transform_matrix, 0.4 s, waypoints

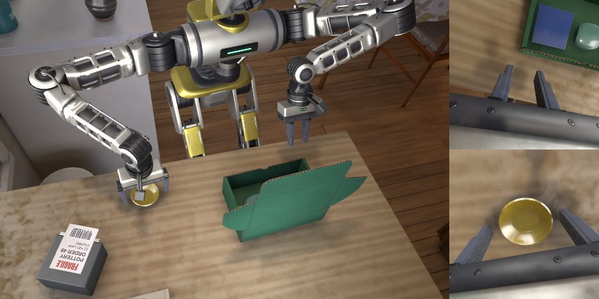R 335 -359 22, 0 0 -100, 0 -100 0, 107. L 365 92 122, 38 -2 -93, -6 -100 0, 34. Base. Camera 882 -389 952, -53 26 -81, 36 93 6
right matrix: 1.000 0.002 0.003 0.335 0.002 -1.000 0.000 -0.359 0.003 0.000 -1.000 0.022; gripper: 0.107
left matrix: 0.924 -0.057 0.378 0.365 -0.052 -0.998 -0.022 0.092 0.379 0.000 -0.926 0.122; gripper: 0.034
base: 0.000 0.000 0.000

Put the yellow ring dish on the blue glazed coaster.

right matrix: 1.000 -0.003 0.004 0.335 -0.003 -1.000 -0.002 -0.359 0.004 0.002 -1.000 0.017
left matrix: 0.926 -0.063 0.372 0.366 -0.057 -0.998 -0.027 0.092 0.373 0.004 -0.928 0.123
